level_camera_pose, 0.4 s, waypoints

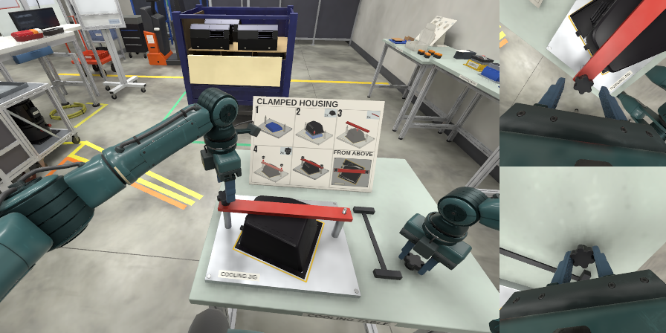R 408 542 283, 0 100 -1, 57 -1 -83, 37. L -59 394 397, 0 100 -1, 38 -1 -92, 65. Base. Head -9 40. Camera 563, 0 64 77, 100 0 0
R602635321500600499557499417037 L485598349500600499538499408065 B500500500 E500500

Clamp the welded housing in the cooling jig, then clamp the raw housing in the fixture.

R595607324500600499574499433026
